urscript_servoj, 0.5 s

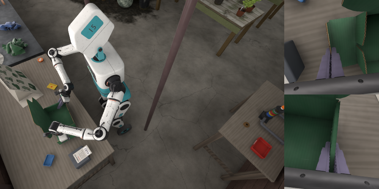R joints 71 26 -110 109 -155 74 -78, 490 -78 24, 61 1 -80, 2 -100 0, 9. L joints 68 44 -78 88 74 -86 44, 501 250 66, 0 0 -100, 2 -100 0, 2. Torso joints 392. Base. Camera 278 771 1329, -34 -39 -85, -85 52 10
servoj([1.2449, 0.4555, -1.9159, 1.9047, -2.7125, 1.2974, -1.3625]) # right
rq_move(236) # right
servoj([1.1862, 0.7673, -1.3653, 1.5441, 1.2991, -1.4956, 0.7757]) # left
rq_move(251) # left
set_torso([0.392])
set_base([0.000, 0.000, 0.0000])

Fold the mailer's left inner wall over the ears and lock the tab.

servoj([1.2372, 0.4538, -1.9210, 1.8862, -2.7124, 1.2845, -1.3632]) # right
rq_move(240) # right
servoj([1.2801, 0.7501, -1.3425, 1.7154, 1.2767, -1.5602, 0.9542]) # left
rq_move(255) # left
set_torso([0.391])
set_base([0.000, 0.000, 0.0002])
